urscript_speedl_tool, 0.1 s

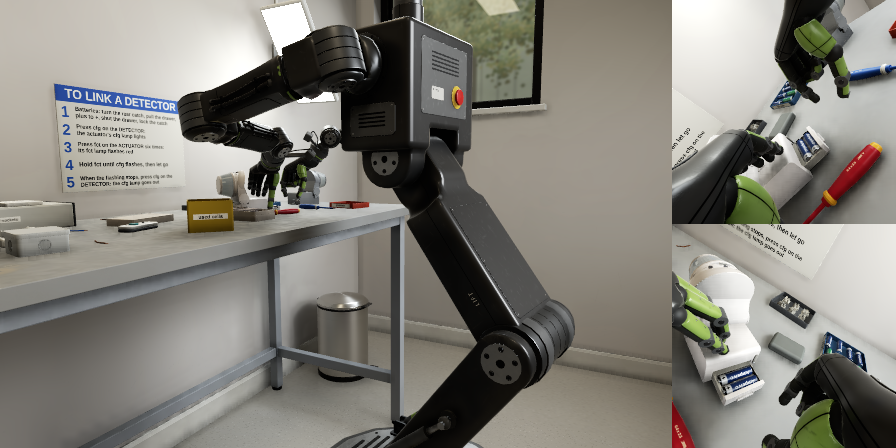R -145 79 1538, -15 98 -14, -88 -6 47, 21, tips 15 21 124, 15 70 125, 6 44 74, -10 40 66, -22 39 59. L -212 88 1412, -19 96 22, 33 28 -90, 96, tips 15 13 123, 21 -106 124, 4 -106 125, -13 -107 122, -27 -101 104. Base. Camera 988, 0 12 99, 100 1 0

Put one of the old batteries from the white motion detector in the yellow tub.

speedl(in_tool([0.021, -0.003, 0.006, -0.31, 0.89, 0.84]), a=5) # right
rq_move(235) # right
set_thumb([0.001, 0.113, -0.034]) # right
set_index([0.010, -0.125, -0.034]) # right
set_middle([0.000, 0.000, 0.000]) # right
set_ring([0.010, 0.000, -0.012]) # right
set_little([0.000, 0.000, 0.000]) # right
speedl(in_tool([-0.002, -0.003, 0.005, 0.00, 0.00, 0.00]), a=5) # left
rq_move(0) # left
set_thumb([0.000, 0.000, 0.000]) # left
set_index([0.000, 0.000, 0.000]) # left
set_middle([0.000, 0.000, 0.000]) # left
set_ring([0.000, 0.000, 0.000]) # left
set_little([0.000, 0.000, 0.000]) # left
set_base([0.000, 0.000, 0.00])
